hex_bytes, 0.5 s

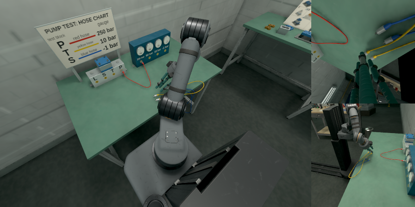R 29 645 568, -58 81 -11, 80 59 13, 31. Base. Camera 1517, 0 83 56, 100 0 0

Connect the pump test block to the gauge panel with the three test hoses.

79F89487696071E6A8C19800800800
